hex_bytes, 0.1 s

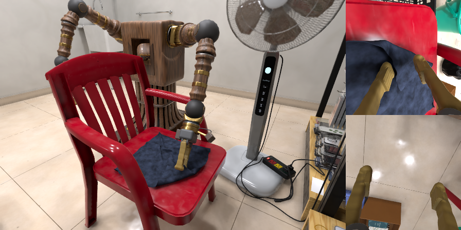R -577 374 1001, 0 100 0, 83 0 -56, 100. L 31 434 515, -25 77 -59, -29 -64 -71, 36. Camera 826, 0 42 91, 100 0 0

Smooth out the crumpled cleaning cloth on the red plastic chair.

8008008008008008000007FF81C813800800800A3A
